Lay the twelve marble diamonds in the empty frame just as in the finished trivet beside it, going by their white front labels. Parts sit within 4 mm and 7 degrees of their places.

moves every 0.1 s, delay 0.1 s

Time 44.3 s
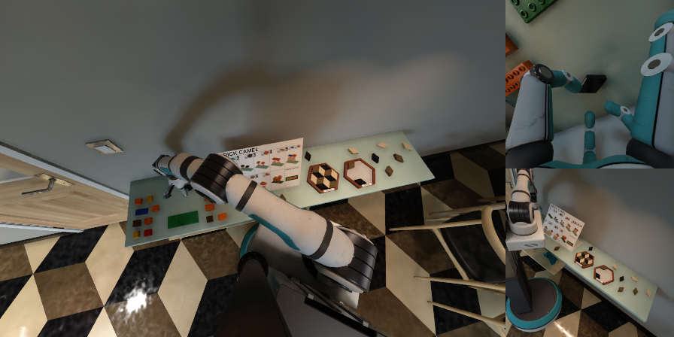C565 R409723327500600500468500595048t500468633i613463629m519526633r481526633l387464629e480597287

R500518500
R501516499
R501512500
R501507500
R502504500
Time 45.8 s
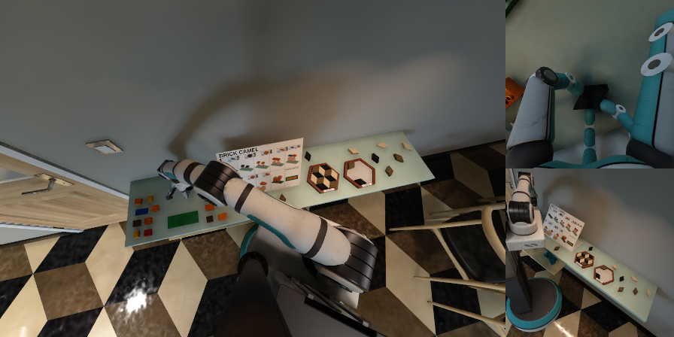C565 R408733327500600500478500597034t500473633i613463629m515520633r486519633l387464629e478606288

Rt500502498m498498498r502498498
Rt500503497i498501502m497497497r503496497l503501503
Ri497501503l504501504
Rm498497498l505501504
Ri497501502l505501504
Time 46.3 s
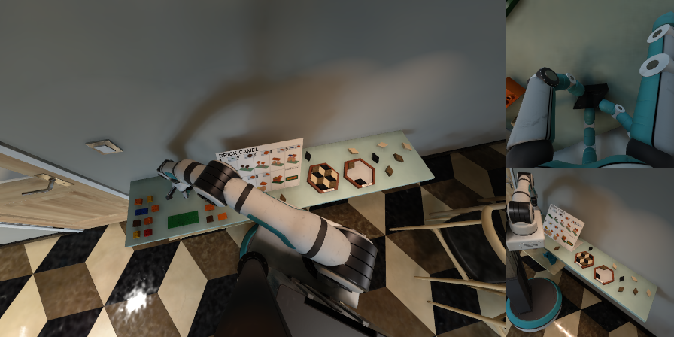C565 R408733327500600500478500597032t500474633i611464630m514519633r486518633l389464631e478606288

hold
hold
R501493500i497501502
R502485499
R506475498500504500500l501501501
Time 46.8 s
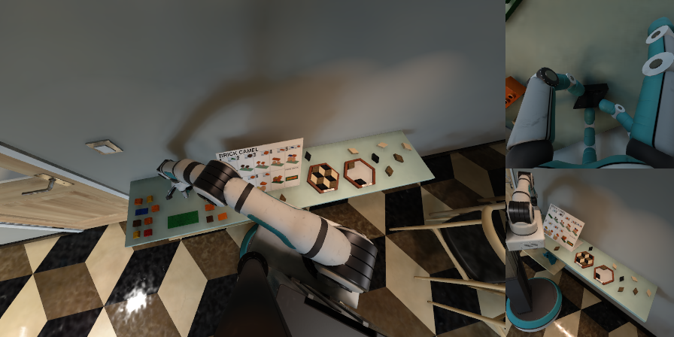C565 R408731327500600500478500597032t500474633i607465634m514519633r486518633l394465635e479606287

R512469496500510500500t500505497i498501502m497497498r503496497l502501502
R522463492500518500500t500506496i497501502m496496497r504495496l503501502
R532460488500525500500
R541458485500528500500t500507496i496501503m496495497r504494496l503501502
R546459484500529500500m496494496l503501502
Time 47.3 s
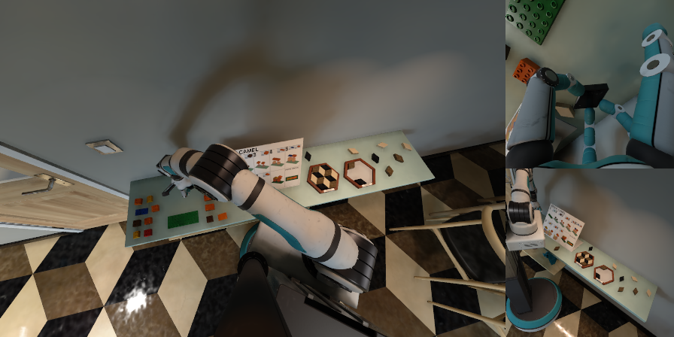C565 R419714323499600501508499600032t500474633i603467637m514519633r486518633l397467637e484584285

R549461483500529500500t500508495i497501502m495494496r505493495l504501502
R551463482499528499500i496501503m495493495l504501502
R552464482499528499500
R552465483499529499500t500510494i497501502r506492494l502501502
R554467485500529499500i497501502m494492495l503501502
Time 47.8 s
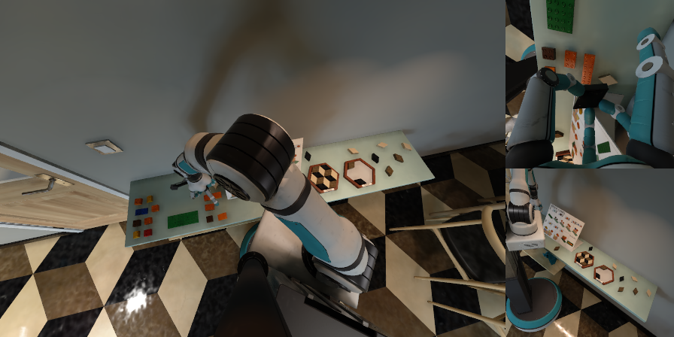C565 R442696314499600500553500585032t500474633i599468640m514519633r486518633l402468640e500556279

R556469488500528499500t500511493i496501502m494492494r507491493
R559472492499528500500i496501502m494491494l504501502
R560476496499529500500
R562480500500529499500t500512492i497501502m493490492r507490492l503501502
R563484504500528499500t500513492i497501502l503501502
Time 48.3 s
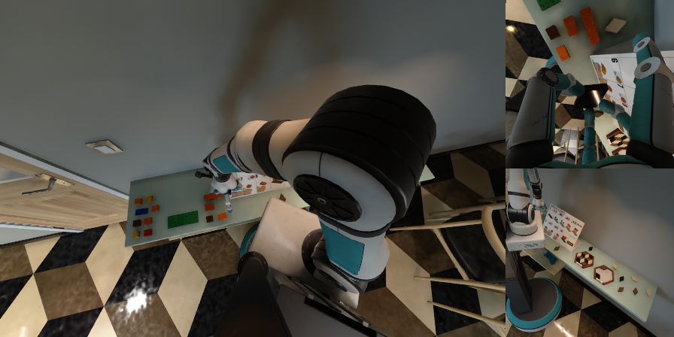C565 R472680309499600500589501546032t500474633i594469642m514519633r487518633l405469642e523537270

R563488508499528499500i497502502l504501502
R563491511499529499500
R563494514500528499500
R563497516500528499500t500513491i498500501r508489492l502501501
R563498517500528499500
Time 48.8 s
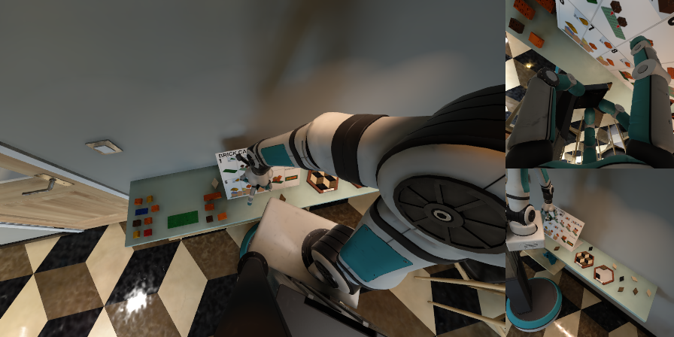C565 R509674314499600500599501490031t500474633i591471645m514519633r486518633l410470644e542530263

R564498517500529499500
R564498516500529499500
R564499517500528498500
R564500517500528498500
R564501517501528499500
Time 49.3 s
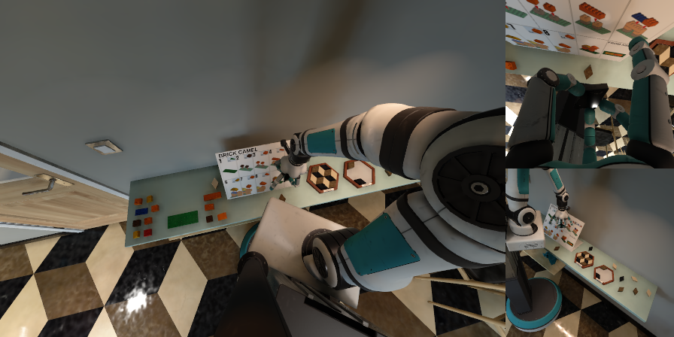C565 R542674322499600499580500440031t500474633i590471645m514519633r487518633l411471645e551529262

R563503517501528499500
R563507518500528499500
R562512519500529499500
R562516520500529499500
R561519520500528499500
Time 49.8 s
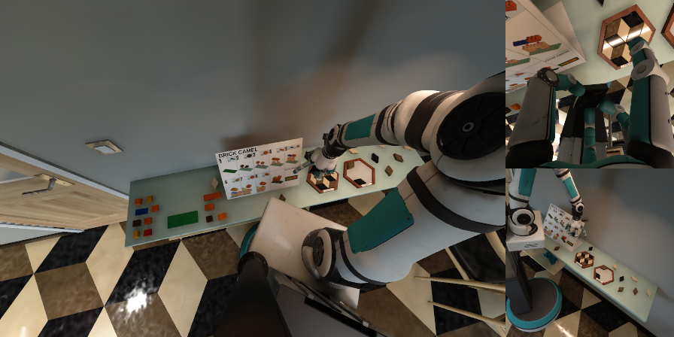C565 R574678331499600500539501408031t500474633i590471645m514519633r487518633l411471645e560532271

R559521521500528499500
R558523521500528498500
R558525521500528498500
R557527521500525499500
R557528521501521499500
